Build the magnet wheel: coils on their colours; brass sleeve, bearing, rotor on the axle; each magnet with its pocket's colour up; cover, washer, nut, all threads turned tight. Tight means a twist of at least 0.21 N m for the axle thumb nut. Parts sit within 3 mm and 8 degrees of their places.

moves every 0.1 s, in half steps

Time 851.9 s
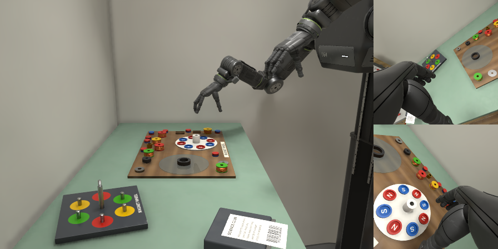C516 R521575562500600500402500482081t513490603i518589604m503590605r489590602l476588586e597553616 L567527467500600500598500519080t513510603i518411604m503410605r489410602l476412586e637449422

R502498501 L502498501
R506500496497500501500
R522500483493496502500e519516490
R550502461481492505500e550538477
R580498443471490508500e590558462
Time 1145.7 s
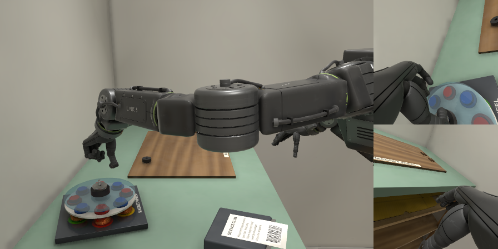C516 R592605531465593497442480579081t513490603i518589604m503590605r489590602l476588586e678603476 L448580434500600500572500431029t513489591i513432591m506463562r491466555l482468550e516530364

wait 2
Li500499501
Lt501503505i501495507m499500508
Lt502509511i502488512m498490527
Lt499516512i503483511m499466540
Lt498517508i505486506m500454533
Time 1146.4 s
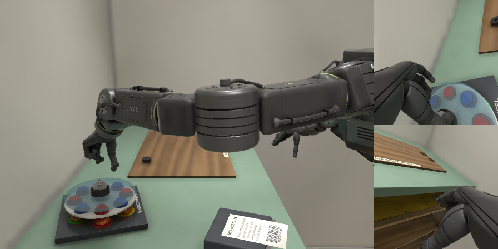C516 R592605531465593497442480579081t513490603i518589604m503590605r489590602l476588586e678603476 L448580434500600500572500431048t514498601i514419603m504455589r491466555l482468550e516530363

Lt499512503i505493502m501458517
Lt500506500i504497500m502475503
Lm501488500
hold
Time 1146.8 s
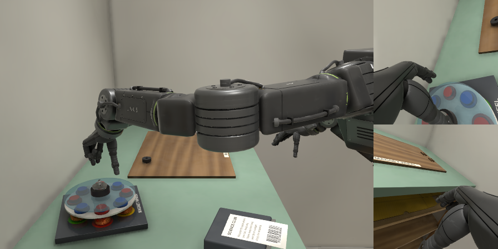C516 R592605531465593497442480579081t513490603i518589604m503590605r489590602l476588586e678603476 L448580434500600500572500431080t513510603i520411604m505412605r491466555l482468550e516530363

L505500509t500494501i500504501m500506500
L510502523t500489501i500510501m500512500
L515506549t500488501i500512501
L522512580t500488500m500511500
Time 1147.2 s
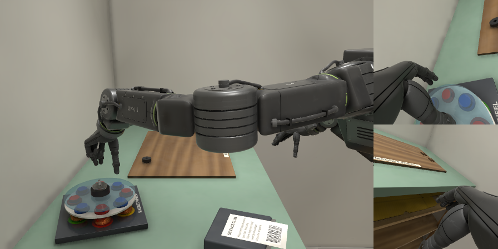C516 R592605531465593497442480579081t513490603i518589604m503590605r489590602l476588586e678603476 L449580436500600500572500431066t513500605i519421606m505421605r491466555l482468550e515530365

L529516608t500489500i500508499m500512500
L534520627500498500500t500490500i500509500m500511500
L538520639t500494500i500508500m500505500
L539522642i500504500m500503500e468534597
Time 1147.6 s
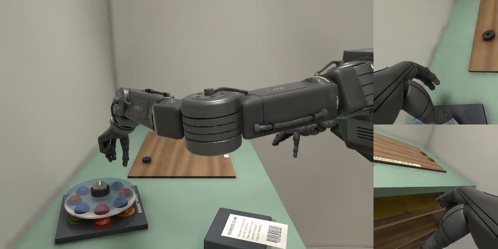C516 R592605531465593497442480579081t513490603i518589604m503590605r489590602l476588586e678603476 L453584454500600500573499431044t513489605i519431606m505433606r491466555l482468550e511535375

L540522645500496500500t500498500i500500499m500503500e472530605
L538522644t501488498i500505499m500507498r500500498l500499499
L538522644t500498500i500502500m500501500r500501500l500500501
L538522644501498503500t500502500i500501500m500498500
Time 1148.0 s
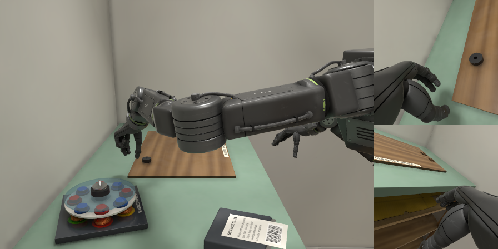C516 R592605531465593497442480579081t513490603i518589604m503590605r489590602l476588586e677603476 L458587476501600499574499433032t513482604i519435605m505437605r491466554l482467549e506540392

L540526640501498503500r500500501
L537532630
L531540607
L522546571
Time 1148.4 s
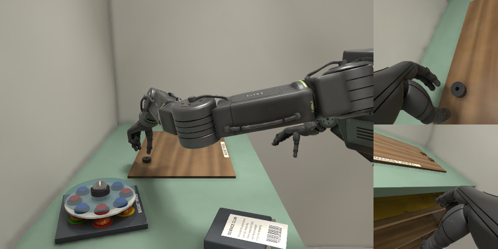C516 R592605531465593497442480579081t513490603i518589604m503590605r489590602l476588586e677603476 L464592497500600500575499433040t513488604i520434605m505434605r491466555l482468550e506544410

L513542537
hold
hold
L503504499
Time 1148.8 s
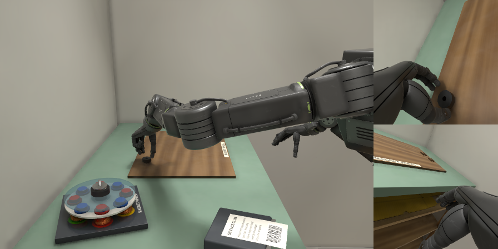C516 R592605531465593497442480579081t513490603i518589604m503590605r489590602l476588586e678603476 L465598502500600500575500433041t513488604i520434605m505434605r491466555l482468550e508547415

hold
hold
hold
L502508501
L502518501
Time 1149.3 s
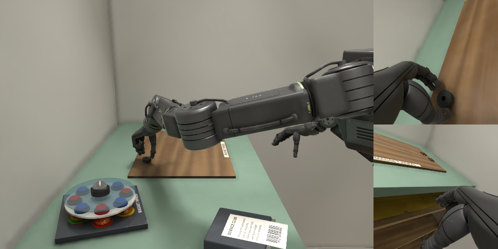C516 R592605531465593497442480579081t513490603i518589604m503590605r489590602l476588586e678603476 L465598502500600500575500433041t513488604i520434605m505434605r491466555l482468550e508547415

L502526501
L503528499
L503520499
hold
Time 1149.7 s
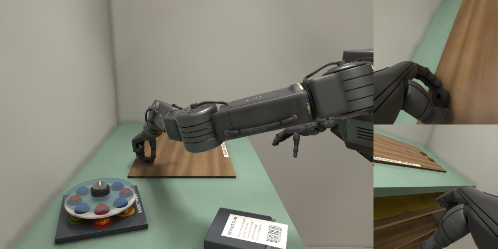C516 R592605531465593497442480579081t513490603i518589604m503590605r489590602l476588586e678603476 L465602502500600500575500433041t513488604i520434605m505434605r491466555l482468550e508549415

hold
hold
hold
Lt500494500i500505500m500506500
Lt500488500i500511500m500511500
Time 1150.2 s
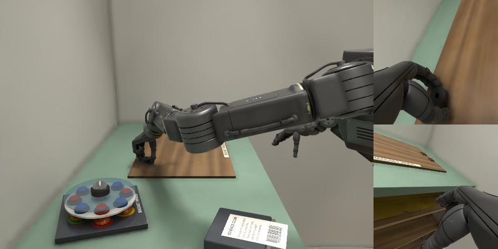C516 R592605531465593497442480579081t513490603i518589604m503590605r489590602l476588586e678603476 L465603502500600500575500433036t513485605i520437605m505437605r491466555l482468550e508549415

Lt500487500i500511500m500512500
Lt500496500i500501500m500502500
Lt501485495i499505498m500505497r500500498l501499498
Lt503472489i499511496m499511494
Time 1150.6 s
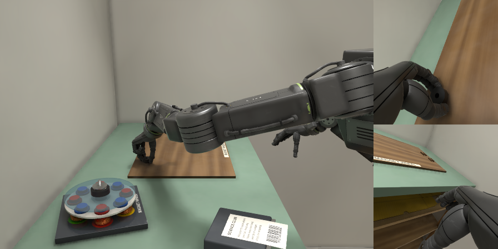C516 R592605531464593497442480579081t513490603i518589604m503590605r489590602l476588586e678603476 L465603502500600500575500433024t513478604i520441605m505441605r491466555l482467549e508549415

Lt504466484i498517494m499517492r500500497
Lt503469486l501500498
L503488499500498500500t503468486i498519494m500519492r500500498
L501470496r500500498l500500498
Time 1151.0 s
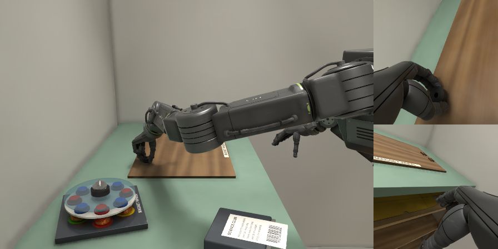C516 R592605531465593497442480579081t513490603i518589604m503590605r489590602l476588586e678603476 L465602502500600500575500434022t513477604i520443605m505442605r492466552l483467547e508549415

L496452477500494500500i498518494r500500498l500500498
L490438444500490500500t504467485r500500498e487466445
L480436408500484500500
L475442378500480500500r500500498l500500498
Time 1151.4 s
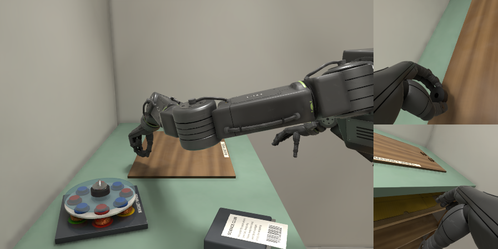C516 R592605531464593497442480579081t513490603i518589604m503590605r489590602l476588586e678603476 L463594493500600500578500438022t513477604i521443605m506442605r492466550l482467546e507545409

L470450362500476500500
L470454353500472500500
L468456352498468499500
L469456350498466499500r500499499l500499499
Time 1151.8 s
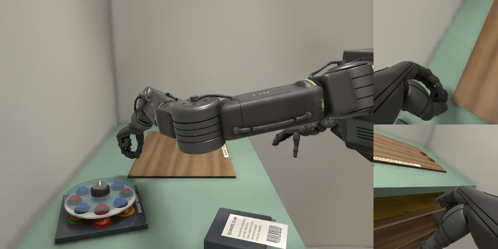C516 R592605531464593497442480579081t513490603i518589604m503590605r489590602l476588586e678603476 L458587472500600500587501450022t513477604i521443605m506442605r492466549l482467544e507541391

L469456350498466499500
L467456349500466500500
L467456349500468500500
L468456352500468500500
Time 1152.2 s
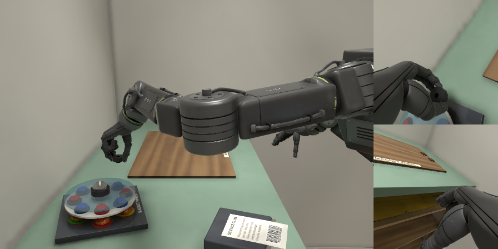C516 R592605531464593497442480579081t513490603i518589604m503590605r489590602l476588586e678603476 L452581449500600500594501466022t513477604i521443605m506442605r492466548l482466543e510535375

L469460355498472499500t505467484r500499499l500499499
L471468360498476499500
L475488383498482499500
L485510419500488500500
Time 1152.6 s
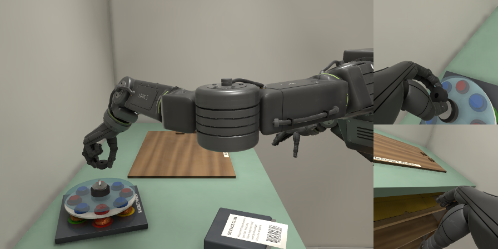C516 R592605531464593497442480579081t513490603i518589604m503590605r489590602l476588586e678603476 L448577428500600500598500478022t513477604i521443605m506442605r492465547l481465542e516529363

L492522456
L499520480
hold
L503502499
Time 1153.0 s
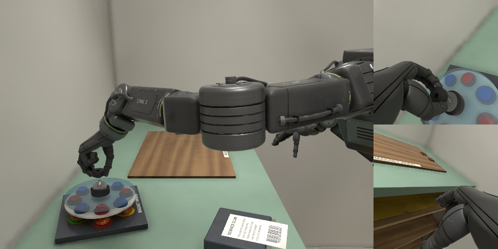C516 R592605531465593497442480579081t513490603i518589604m503590605r489590602l476588586e677603476 L447580424500600500598500480022t513477604i521443605m506442605r492465547l481465542e518528361

hold
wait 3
L503502499
L504508500
L504512500
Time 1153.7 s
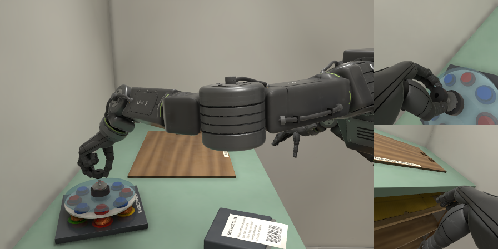C516 R592605531465593497442480579081t513490603i518589604m503590605r489590602l476588586e677603476 L447581424500600500598500480022t513477604i521443605m506442605r492465547l481465542e518528361

L504512501
L504512501
L502512501
L503512499
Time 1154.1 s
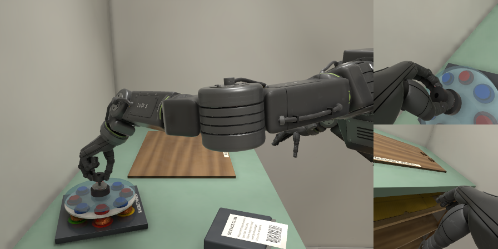C516 R592605531465593497442480579081t513490603i518589604m503590605r489590602l476588586e677603476 L447583425500600500598500480022t513477604i521443605m506442605r492465547l481465542e518529361

L503512499
L504510500t506467484r499499500
hold
hold
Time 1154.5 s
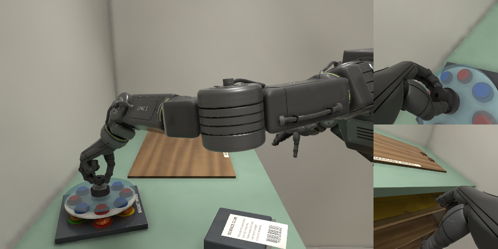C516 R592605531465593497442480579081t513490603i518589604m503590605r489590602l476588586e677603476 L447585425500600500598500480022t514477604i521443605m506442605r491464547l481465542e517529361

hold
L503500499501512498500
L503500499501526498500
L503500499500538500500
L502498501500542500500
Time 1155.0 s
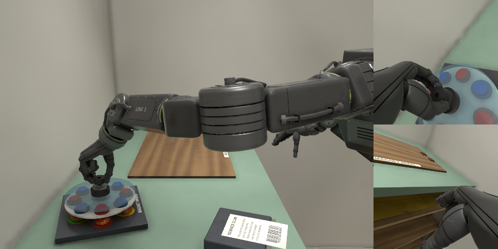C516 R592605531465593497442480579081t513490603i518589604m503590605r489590602l476588586e677603476 L447585424501600500596499470022t516477604i520443605m506442605r491464547l481465542e518529361

L504498501500544500500
L504498501500546500500t501467485i497518494m499517493
L504498501502546501500
L504498500502546501500
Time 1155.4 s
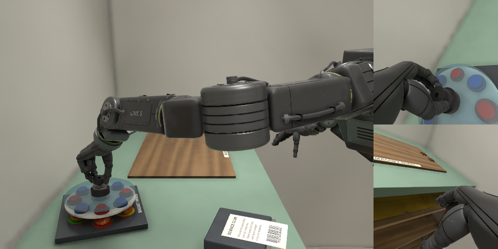C516 R592605531465593497442480579081t513490603i518589604m503590605r489590602l476588586e677603476 L447585424501600500586499449022t516477604i520443605m506442605r491464547l481465542e519528360

L504500500502546501500
L504498500500542500500
L504498501500532500500
hold
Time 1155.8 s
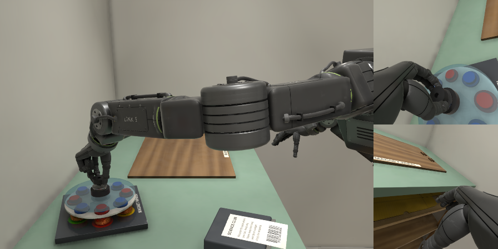C516 R592605531465593497442480579081t513490603i518589604m503590605r489590602l476588586e678603476 L447585424501600500572500431022t515477604i520443605m505442605r491464547l481465542e519528360

hold
hold
hold
Lt501467485
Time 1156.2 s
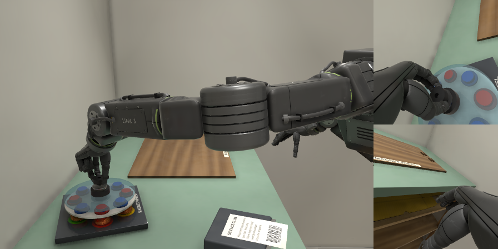C516 R592605531465593497442480579081t513490603i518589604m503590605r489590602l476588586e678603476 L447585424501600500570500428022t515477604i520443605m505442605r491464547l481465542e518528360

Lt500475490i498514496m499513495
L504500500500496500500t500491498i499505499m500505499
L505500498500492500500t501500500i500499500m500499500
L505500498500490500500t501501500i500499500
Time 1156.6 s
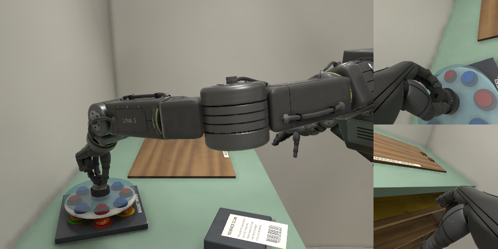C516 R592605531465593497442480579081t513490603i518589604m503590605r489590602l476588586e678603476 L447585424501600501571500429024t513479604i519442605m505441605r491464547l481465542e518528360

L508500497499488502500t501501500i500498500m500498500
L508500497499488502500t501502500i500498500m500498500
L509498495499488502500t500507500i500494500m500495500r500501501l500500501
L510498495500488500500t499512500i500488500m501489500r500500503l501502502
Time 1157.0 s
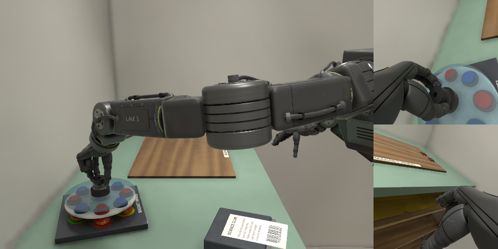C516 R592605531465593497442480579081t513490603i518589604m503590605r489590602l476588586e678603476 L448585424500600500575500434031t515481604i520438605m505437605r491464547l481465542e519528359

L510498495500488500500t499516500i500481499m501482499r500501503l500501503
L510498495500488500500t499517500i500482500m500481499r501502504l501502505
L510498495500488500500t499518500i500484500m500483500r500501505
L511498494500486500500t499516498i500490499m499489500r500501504l500500503
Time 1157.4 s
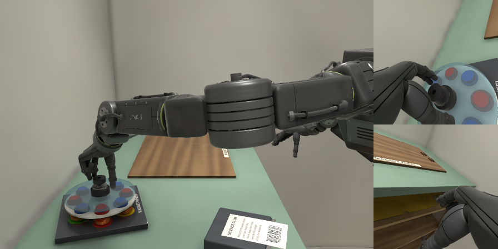C516 R592605531465593497442480579081t513490603i518589604m503590605r489590602l476588586e677603476 L449585423500600500579500439072t513501605i520416605m506416605r492466552l482467547e520527358

L513498494500486500500t500510498r500500503l500500502
L513498494500488500500t500504499m500498500
L513498494500488500500r500500501
L513496494500488500500r500500501l501500501
